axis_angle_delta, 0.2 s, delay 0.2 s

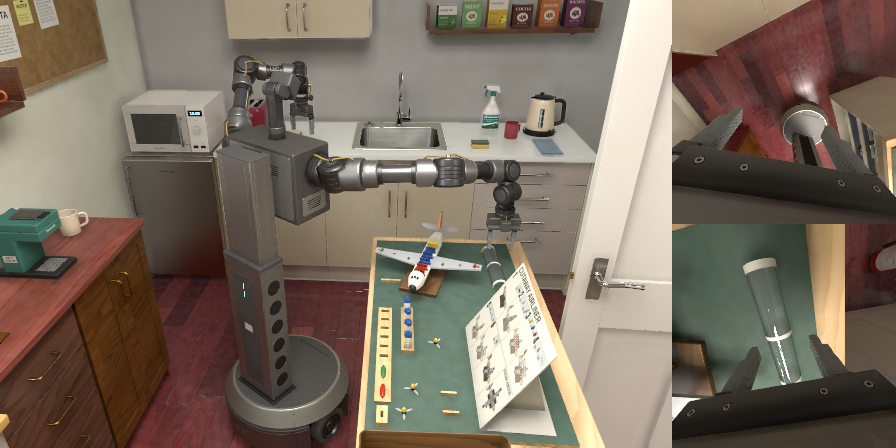R 455 -713 109, 0 0 -100, 60 -80 0, 68. L 525 354 323, 0 0 -100, 0 -100 0, 110. Base. Camera -1176 -1394 1080, 66 60 -46, 66 -75 -2

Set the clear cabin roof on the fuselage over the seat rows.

right position: -1.7 0.5 -0.2; rotation: 0.07 0.17 0.98 0.6
left position: 0.0 0.1 0.0
base: 0.0 0.0 0.0
